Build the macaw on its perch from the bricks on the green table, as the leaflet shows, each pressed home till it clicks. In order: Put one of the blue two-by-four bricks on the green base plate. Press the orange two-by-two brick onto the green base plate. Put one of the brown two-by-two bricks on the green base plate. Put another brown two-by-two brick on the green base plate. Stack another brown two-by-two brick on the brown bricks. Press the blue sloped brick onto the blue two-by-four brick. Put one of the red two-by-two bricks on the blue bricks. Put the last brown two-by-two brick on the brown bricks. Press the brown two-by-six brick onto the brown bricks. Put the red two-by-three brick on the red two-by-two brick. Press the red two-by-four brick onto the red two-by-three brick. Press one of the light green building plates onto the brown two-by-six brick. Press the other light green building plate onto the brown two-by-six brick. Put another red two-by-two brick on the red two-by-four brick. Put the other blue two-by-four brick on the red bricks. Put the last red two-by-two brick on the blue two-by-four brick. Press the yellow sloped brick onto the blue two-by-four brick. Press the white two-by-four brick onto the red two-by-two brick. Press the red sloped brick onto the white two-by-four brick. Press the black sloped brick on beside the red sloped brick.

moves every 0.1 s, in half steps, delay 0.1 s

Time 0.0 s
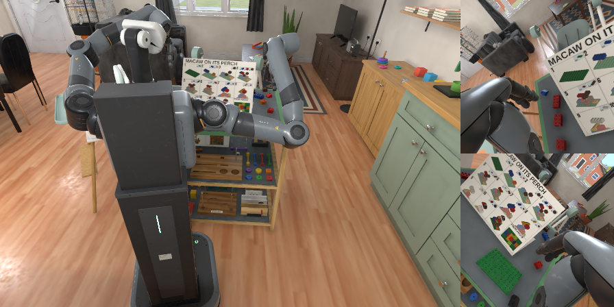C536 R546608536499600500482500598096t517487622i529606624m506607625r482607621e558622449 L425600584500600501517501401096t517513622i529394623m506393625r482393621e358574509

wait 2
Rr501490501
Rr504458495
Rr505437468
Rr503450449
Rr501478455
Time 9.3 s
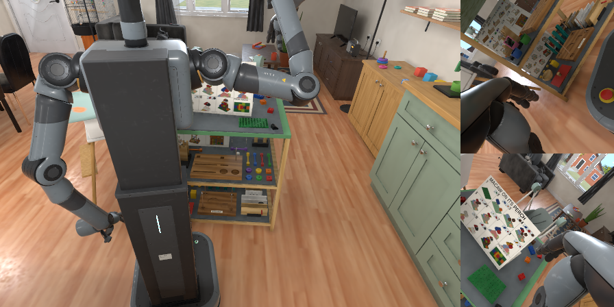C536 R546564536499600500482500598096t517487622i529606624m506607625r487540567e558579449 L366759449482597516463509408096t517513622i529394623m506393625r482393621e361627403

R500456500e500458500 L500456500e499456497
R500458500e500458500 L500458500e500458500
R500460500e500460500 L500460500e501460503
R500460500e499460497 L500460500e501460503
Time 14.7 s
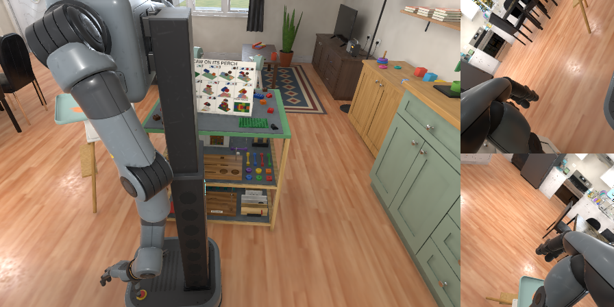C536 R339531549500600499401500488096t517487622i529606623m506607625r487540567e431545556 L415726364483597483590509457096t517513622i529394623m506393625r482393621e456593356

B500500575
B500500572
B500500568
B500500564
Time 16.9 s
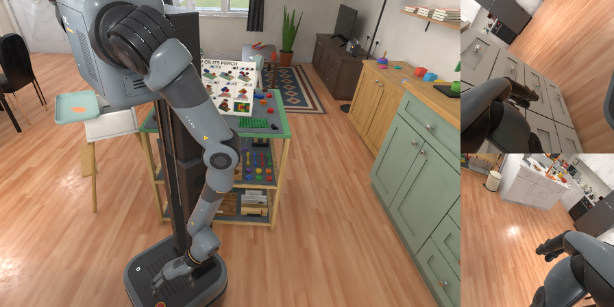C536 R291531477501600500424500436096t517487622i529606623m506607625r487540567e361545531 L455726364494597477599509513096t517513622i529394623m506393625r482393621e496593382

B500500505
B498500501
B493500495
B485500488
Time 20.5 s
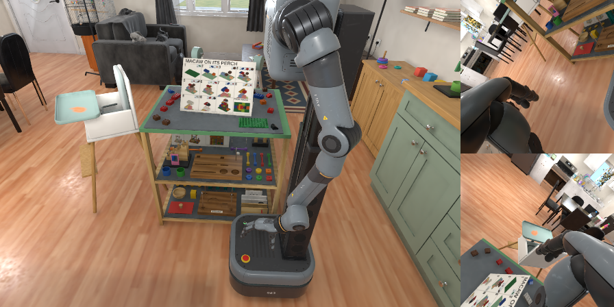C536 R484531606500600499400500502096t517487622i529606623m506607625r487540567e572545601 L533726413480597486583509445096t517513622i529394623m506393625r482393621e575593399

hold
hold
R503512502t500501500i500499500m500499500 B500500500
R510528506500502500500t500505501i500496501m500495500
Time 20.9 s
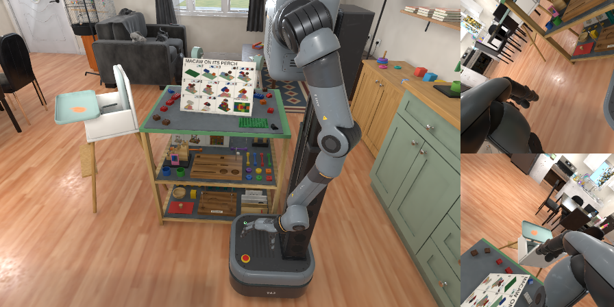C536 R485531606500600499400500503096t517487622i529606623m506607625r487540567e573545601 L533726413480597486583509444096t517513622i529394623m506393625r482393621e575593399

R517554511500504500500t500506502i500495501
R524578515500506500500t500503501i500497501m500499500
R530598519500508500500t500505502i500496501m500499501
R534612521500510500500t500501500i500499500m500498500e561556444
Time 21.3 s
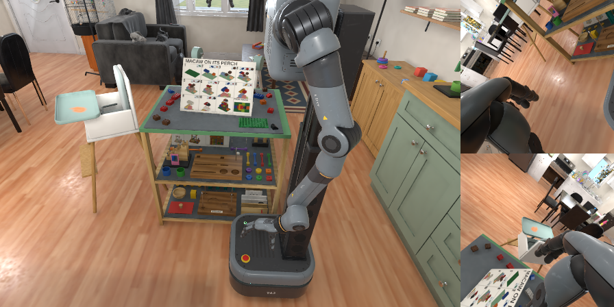C536 R488542609500600499400500505093t517492624i529601625m506603625r487540567e578552597 L533726413480597486583509444096t517513622i529394623m506393625r482393621e575593399

R537614523501512498500t500503501i500498500m500497500
R542612527503512499500t500507502i500497501m500495500r500500498
R547608530502514501500t500511502i500494501m500494500r500500497
R553606536500514500500t500496499i500501500m500501500r500500501
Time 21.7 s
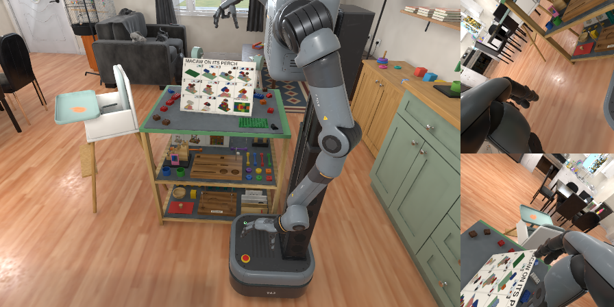C536 R496566614500600499401500513086t517496625i528598625m506600625r487540566e591564584 L533726413480597486583509444096t517513622i529394623m506393625r482393621e575593399

R563594542500514500500i500504499
R572590547501516498500
R577582551501516498500
R577580551500516500500
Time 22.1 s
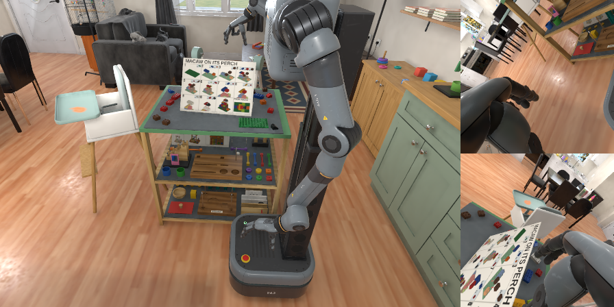C536 R509587623500600499403500525090t517494624i528600625m506600625r487540567e599571569 L533726413480597486583509444096t517513622i529394623m506393625r482393621e575593399

R579578552500516500500
R577580551501514498500
R572586547501514498500
R566592541501514498500
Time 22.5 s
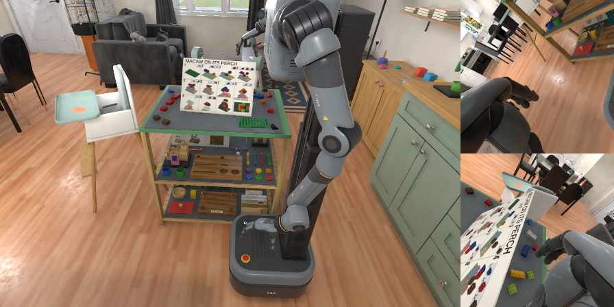C536 R526604634500600499406500535091t517493624i528600625m506601625r487540567e603574559 L533726413480597486583509444096t517513622i529394623m506393625r482393621e575593399

R558602536502514501500
R548606533502514501500
R541612526501512498500
R537614523501512498500
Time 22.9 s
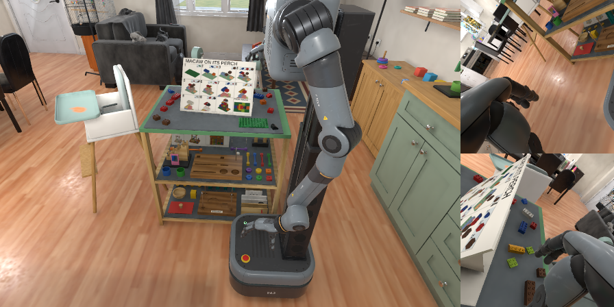C536 R538626642499600499411500545091t517493624i528600625m506601625r487540567e601578554 L533726413480597486583509444096t517513622i529394623m506393625r482393621e575593399

R531610522502510501500
R528606520502508501500
R521588516501504498500
R517568511501502498500
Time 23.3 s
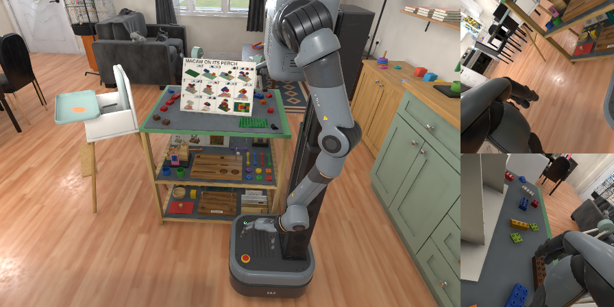C536 R546650647499600499414500552091t517493624i528600625m506601625r487540567e595583555 L533726413480597486583509444096t517513622i529394623m506393625r482393621e575593399

R512546507
R507526504
R502510504
hold
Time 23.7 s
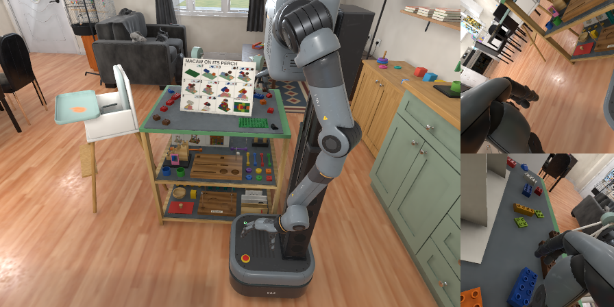C536 R549661649500600500415500552091t517493624i528600625m506601625r487540567e592585557 L533726413480597486583509444096t517513622i529394623m506393625r482393621e575593399

R500500500
hold
hold
R492502505
R487506509500498500500
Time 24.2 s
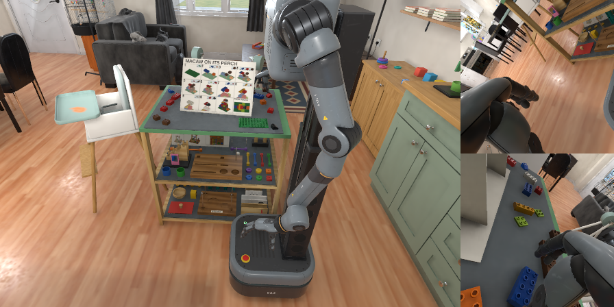C536 R549662650500600500415500553091t517492624i528600625m506601625r487540567e591585557 L533726413480597486583509444096t517513622i529394623m506393625r482393621e575593399

R490512508
R495518504
R499528502
R500536500
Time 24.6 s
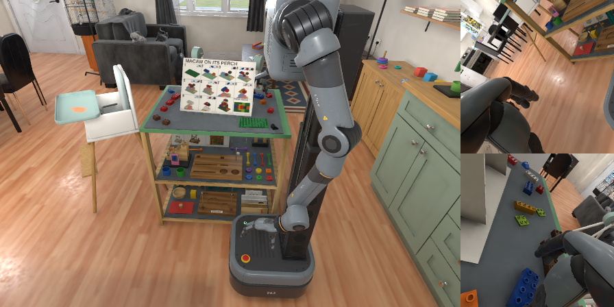C536 R547665651500600500414500552091t517493624i528600625m506601625r487540567e589586560 L533726413480597486583509444096t517513622i529394623m506393625r482393621e575593399

R498534499
R499528497
R500520500
R500516500
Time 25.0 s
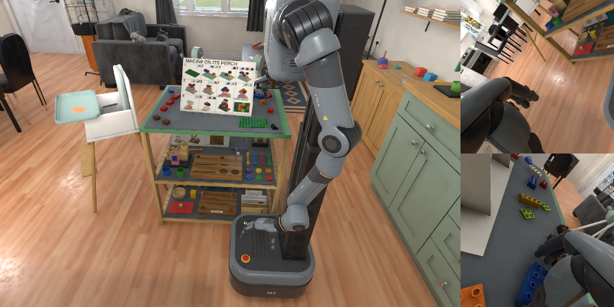C536 R547672651500600500414500552091t517493624i528600625m506601625r487540567e586587561 L533726413480597486583509444096t517513622i529394623m506393625r482393621e575593399

R500514500
R501512498
R501512498
hold
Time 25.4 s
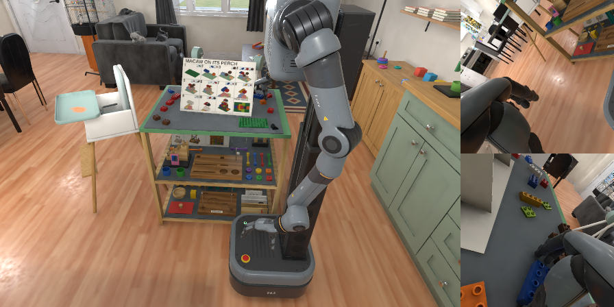C536 R547673651499600501414499552091t517493624i528600625m506601624r487540567e584588562 L533726413480597486583509444096t517513622i529394623m506393625r482393621e575593399

hold
R501500498t500505500i500495500m500494500
R501490498
R500490500t500505500i500496500
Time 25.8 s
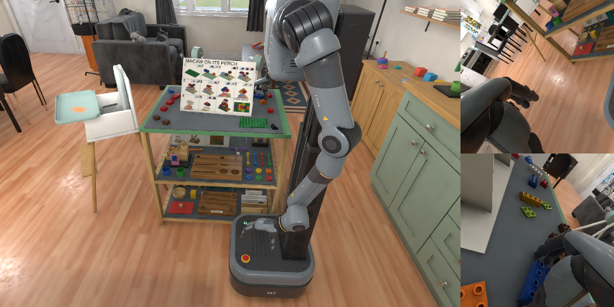C536 R547673651499600501414499552085t517495624i528597625m506598624r487540567e585588562 L533726413480597486583509444096t517513622i529394623m506393625r482393621e575593399

Rt500504500i500496500m500494501
R501496498t500504500i500496500
R501498498t500504500i500496500m500495500
Rt500504500i500496500m500495500
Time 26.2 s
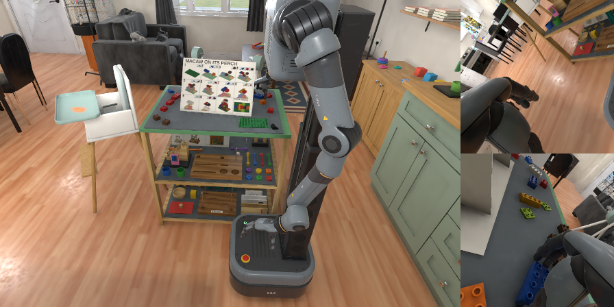C536 R547672651500600500414500552074t517501624i528592625m506591625r487540567e586587561 L533726413480597486583509445096t517513622i529394623m506393625r482393621e575593399

Rt500504500i500496500m500495500
Rt500504500i500496500m500495500
Rt499504500i500496500m500495500
Rt499504500i500496500m500495500
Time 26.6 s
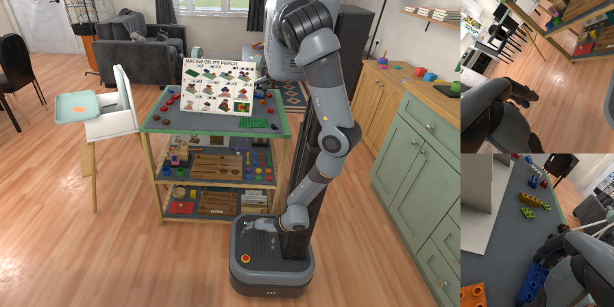C536 R547672651500600500414500552064t517505624i527587625m506585625r487540567e586587561 L533726413480597486583509444096t517513622i529394623m506393625r482393621e575593399

Rt500499500i500496500m500499500
Ri500496500
Ri500495500
Rt500505500i500499500m500497499
Rt501518499i500494499m500492498r500500498
Rt502530497i499488499m500487497r500500497
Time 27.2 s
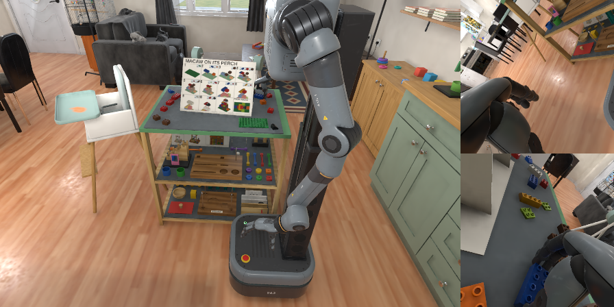C536 R547672651500600500414500552061t517504624i527582625m506583625r487540567e586587561 L533726413480597486583509444096t517513622i529394623m506393625r482393621e575593399

R500498500t502533495i499485498m500485496r500500497
R500486500t502533495i499483498m500483497r500500497
R500470500i499482498r500500497
R499442502r500500497
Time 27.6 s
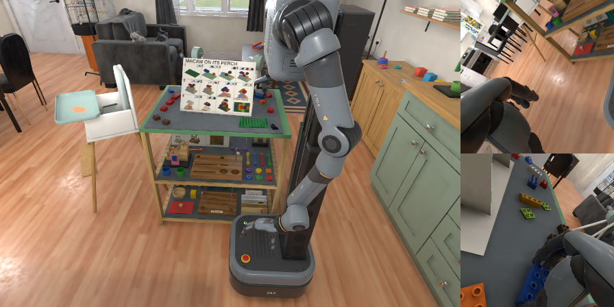C536 R547671651500600500414500552058t516508624i527582625m506582624r487540564e586587561 L533726413480597486583509444096t517513622i529394623m506393625r482393621e575593399

R498414503i499483498m500483496r500500497
R495392504500498500500
R492378505500496500500r500501497
R491376506500494500500
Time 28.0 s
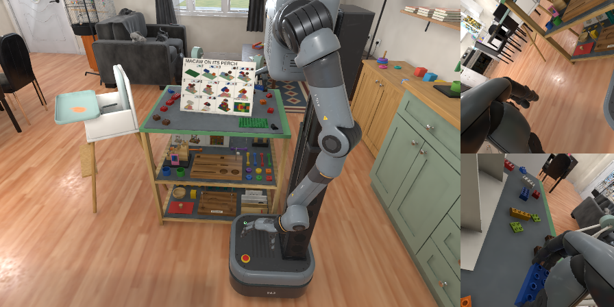C536 R546654651500600500414500551057t516507624i527581625m506581625r487540560e593583559 L533726413480597486583509444096t517513622i529394623m506393625r482393621e575593399

R490372508499494502500
R491374506499492502500r500501499e523466517
R491374506500492500500
R490374505498492499500
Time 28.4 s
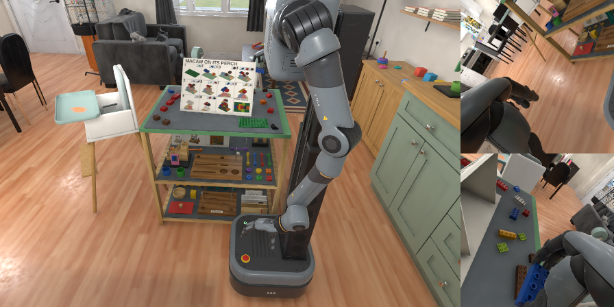C536 R545627652500600501412500547057t516507624i527581625m506581625r487541558e600576560 L533726413480597486583509444096t517513622i529394623m506393625r482393621e575593399

R490374505497490501500
R489376507499490502500
R487376506499490502500e490480539
R488376504500490500500e482484543
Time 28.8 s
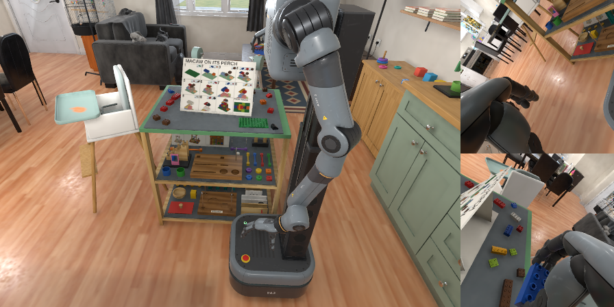C536 R543599653500600500409500541057t516507624i527581625m506581625r487542557e604567567 L533726413480597486583509444096t517513622i529394623m506393625r482393621e575593399

R482382503500490500500
R464418494498488499500
R449464480497488501500
R441518458499488502500
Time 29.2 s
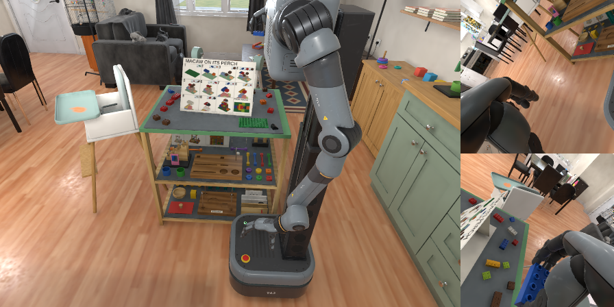C536 R538576653500600500406500533057t516507624i527581625m506581625r487542557e601562575 L533726413480597486583509444096t517513622i529394623m506393625r482393621e575593399

R441558437500488500500
R441566418500488500500t504534494r500501499
R442558404500490500500
R446554398500490500500
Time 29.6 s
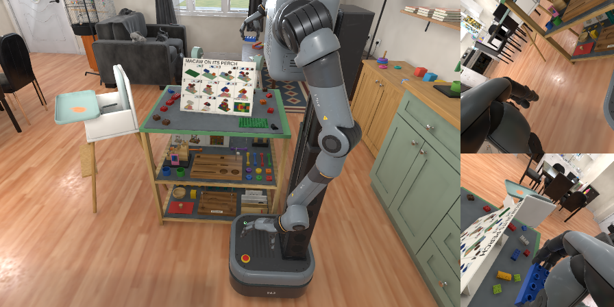C536 R525585641500600500403500525057t516507624i527581625m506581625r487542557e600567571 L533726413480597486583509444096t517513622i529394623m506393625r482393621e575593399

R452556399500488500500
R465562402499488502500
R475574404499490502500
R485582408500490500500
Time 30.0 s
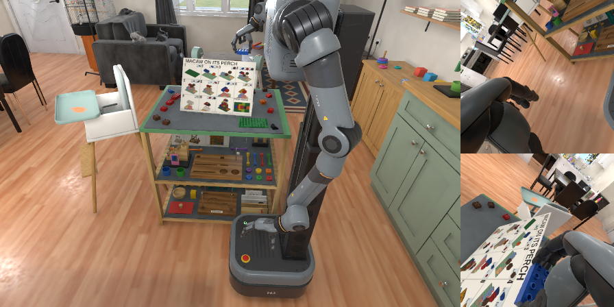C536 R515597619500600500401500517057t517508624i527582625m506582625r486543556e603574559 L533726413480597486583509445096t517513622i529394623m506393625r482393621e575593399

R493586413500490500500
R501590416500490500500e522494431
R508596420500490500500e523486434
R513600423498490499500e513492430
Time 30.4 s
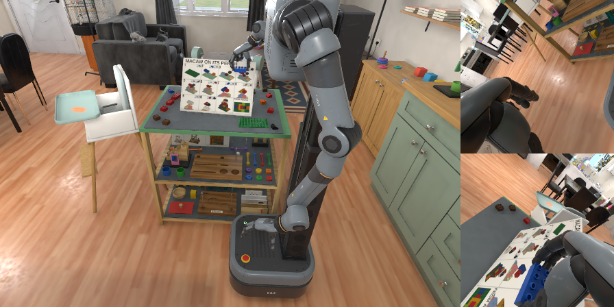C536 R513616600500600500401500510057t517508624i527582625m506582625r486543556e606576543 L533726413480597486583509445096t517513622i529394623m506393625r482393621e575593399

R515598424498492499500e504498429
R516598425500494500500e500498432
R516600425500494500500e501496442
R514596429500494500500e510484473
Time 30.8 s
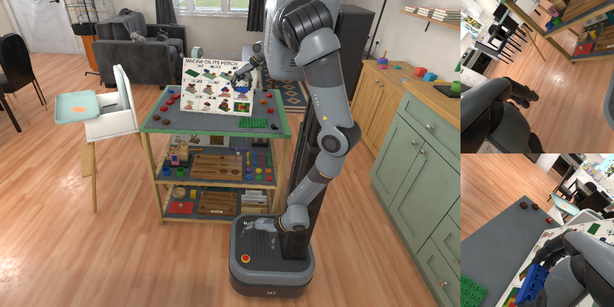C536 R516637583500600500400500504057t517508624i527582625m506582625r486543556e608575528 L533726413480597486583509444096t517513622i529394623m506393625r482393621e575593399

R514588436e518474504
R515576446e521476520
R510560457e515484521
R506540471e507492516
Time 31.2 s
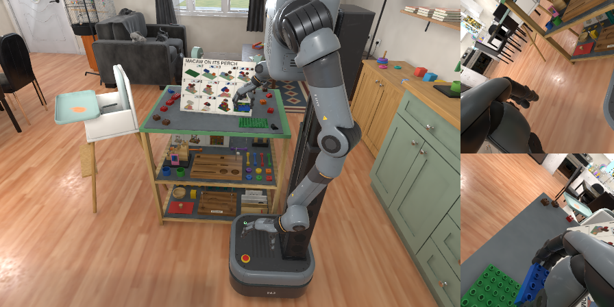C536 R519656569500600500400500502057t517508624i527582625m506582625r486543556e611571527 L533726413480597486583509445096t517513622i529394623m506393625r482393621e575593399

R504524482e503496511
Re501498506
R501502498
hold
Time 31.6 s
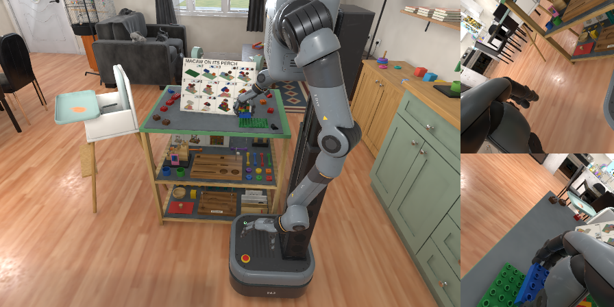C536 R521662564500600500400500502057t517508624i527582625m506582625r486543556e612570529 L533726413480597486583509444096t517513622i529394623m506393625r482393621e575593399

hold
R499512497499498502500
R499522497e500502523
R499528497497498501500e500502533
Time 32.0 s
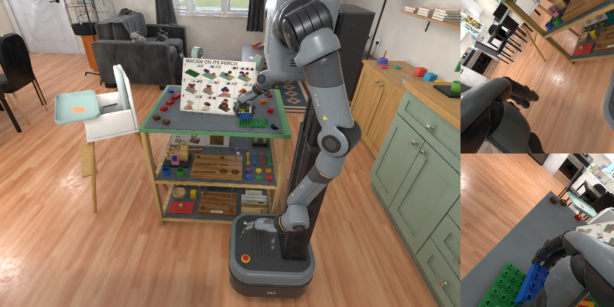C536 R521664564499600500400500501057t517508624i527582625m506582625r486543556e612570530 L533726413480597486583509444096t517513622i529394623m506393625r482393621e575593399

R498528499e499502535
R503524499e499500528
R504516500e500498519
R498504503t502533494e498502511
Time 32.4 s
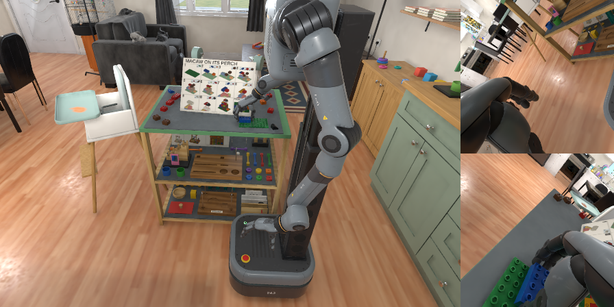C536 R521670564500600498400500501057t517508624i527582625m506582625r486543556e611570536 L533726413480597486583509444096t517513622i529394623m506393625r482393621e575593399

R491500506e495506504
R494502501e497504498
R503504492e503498492
R508502491
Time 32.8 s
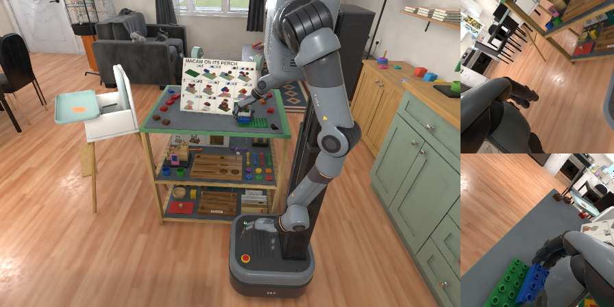C536 R520670564499600499400499501057t516508624i527581625m506582625r486543556e611571538 L533726413480597486583509444096t517513622i529394623m506393625r482393621e575593399

R510500492500500500500
R504502498
R497504505
R496502510
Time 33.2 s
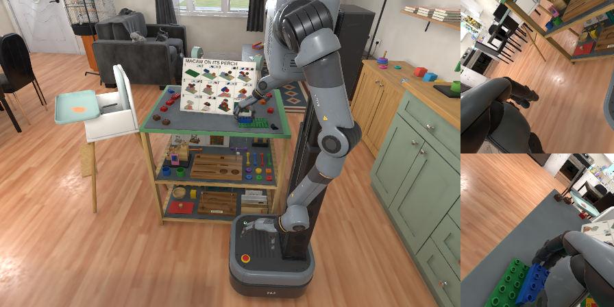C536 R521670563499600499400499501057t516507623i527581625m506581624r486543556e611570537 L533726413480597486583509445096t517513622i529394623m506393625r482393621e575593399

R496500510
R496502502
R496502495
R499504494
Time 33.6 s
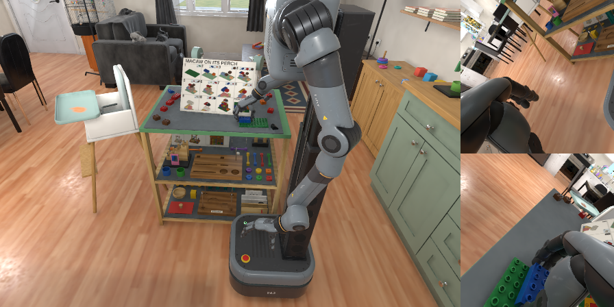C536 R521670564499600499400499501057t516507623i527581625m506581624r486543556e611570538 L533726413480597486583509444096t517513622i529394623m506393625r482393621e575593399

R499506497
R500508500
R500512500
R501514498
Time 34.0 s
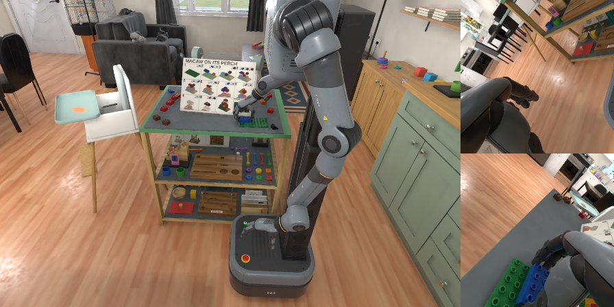C536 R520670564499600499400499501057t516507623i527581625m506581624r486543556e611571537 L533726413480597486583509444096t517513622i529394623m506393625r482393621e575593399

R501516498
Rt504534495i499485498
R500514500
hold
hold
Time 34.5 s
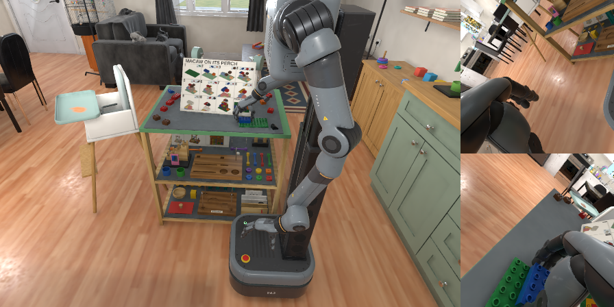C536 R520670564499600499400499501057t516506623i527580625m506580624r486543556e611571537 L533726413480597486583509444096t517513622i529394623m506393625r482393621e575593399

R500518500
R500524500
R500526500
R501528498497500501500
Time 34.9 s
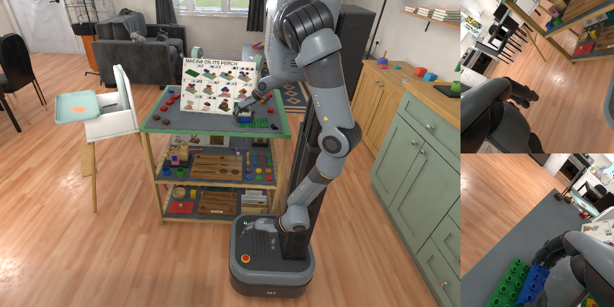C536 R520671564499600500400499501057t516506623i527580625m506580624r486543556e610571537 L533726413480597486583509445096t517513622i529394623m506393625r482393621e575593399

R502528501493500500500
R501528503490500501500
R503528499502500501500
R503526495513500501500
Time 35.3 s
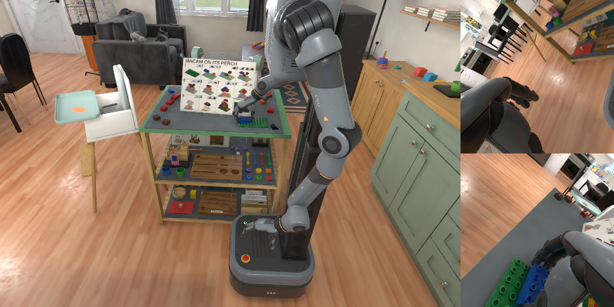C536 R520671564500600497400500501057t517505623i526579625m506579623r486543556e610571540 L533726413480597486583509445096t517513622i529394623m506393625r482393621e575593399

R503526495506500501500e496508488
R503524499493500503500
R503514502
R503502499
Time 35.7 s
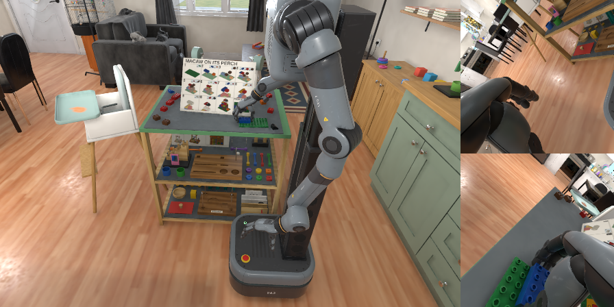C536 R520671564500600500400500501057t516506623i527579625m506580624r486543556e610572537 L533726412480597486583509445096t517513622i529394623m506393625r482393621e575593399

R503500499
hold
hold
hold
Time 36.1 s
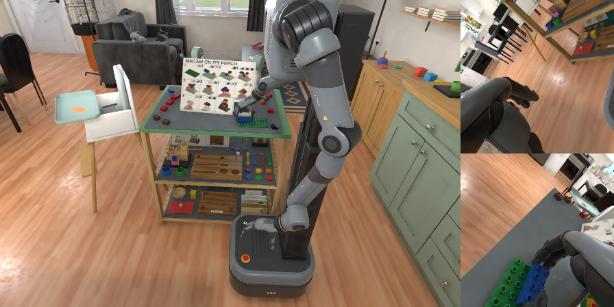C536 R520671564499600499400499501057t516506623i527580625m506581624r486543556e611570539 L533726413480597486583509445096t517513622i529394623m506393625r482393621e575593399

R500514500
R500524500
R501528498
R501532498497500501500
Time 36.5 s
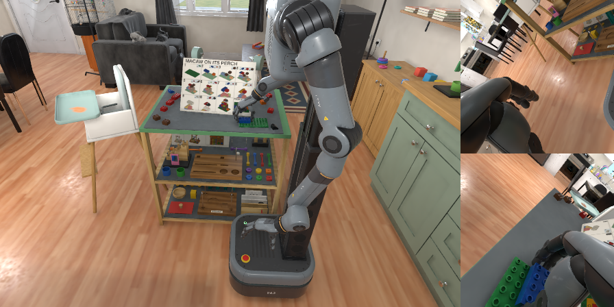C536 R520671564500600500400500501057t516506623i527580625m506580624r486543556e611571539 L533726412480597486583509444096t517513622i529394623m506393625r482393621e575593399

R502532501492500502500
R503530502489500503500
R503530499501500503500
R503530495515500502500
